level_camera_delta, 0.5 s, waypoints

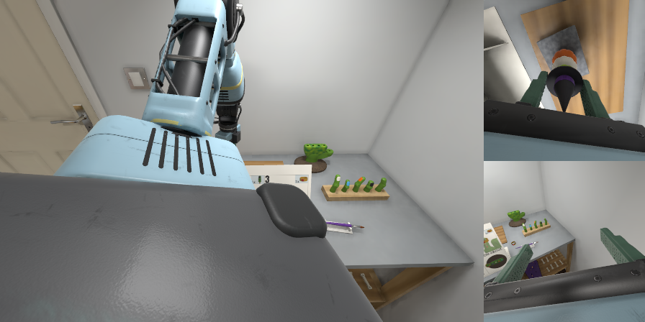R 377 100 -131, 51 31 80, 86 -23 -46, 110. L -52 432 591, -1 100 -1, 45 1 89, 53. Head 75 38. Camera 607, 0 62 79, 100 0 0

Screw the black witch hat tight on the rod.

R500500499 L499502499499580500486 E500500
